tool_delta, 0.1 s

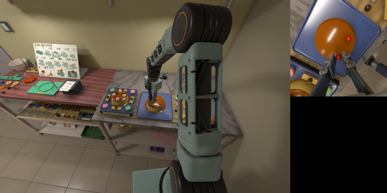R 47 591 529, 0 100 -1, 66 -1 -75, 19. Base. Camera 694, 0 72 69, 100 0 0

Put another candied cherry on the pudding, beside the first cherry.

R499498502501500500499 B500500500
